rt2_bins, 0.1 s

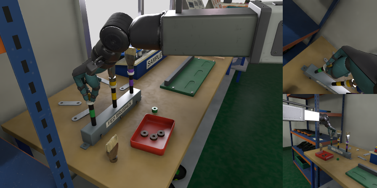R 758 174 160, 1 -4 -100, 100 0 1, 1, tips 14 40 123, 21 58 122, 4 53 120, -9 32 79, -18 32 71. Camera 382 533 480, 42 -74 -53, -87 -49 0

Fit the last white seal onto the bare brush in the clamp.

0 128 128 127 128 128 128 254 128 128 128 128 128 128 128 129 130 128 128 128 128 128 128
